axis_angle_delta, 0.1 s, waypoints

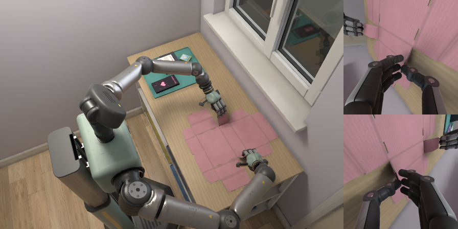R 670 -139 838, 19 68 -71, 18 69 70, 0, tips 0 -8 140, 23 5 145, 0 8 146, -23 5 145. L 669 159 840, 18 -68 -71, -18 68 -71, 0, tips 0 9 140, 23 -3 145, 0 -8 146, -23 -3 145. Base. Camera 140 -598 2202, 16 53 -83, 92 -39 -7

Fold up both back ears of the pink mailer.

right position: 0.0 2.8 0.1; rotation: -0.08 0.98 -0.18 0.6; gripper: 2.3; thumb: 0.0 -1.5 0.6; index: 0.0 1.4 0.2; middle: 0.0 1.1 0.2; ring: 0.0 1.4 0.2
left position: 0.0 -2.6 0.3; rotation: -0.75 -0.52 0.40 0.6; gripper: 2.6; thumb: 0.0 1.5 0.5; index: 0.0 -1.4 0.2; middle: 0.0 -1.2 0.2; ring: 0.0 -1.4 0.2
base: 0.0 0.0 0.0
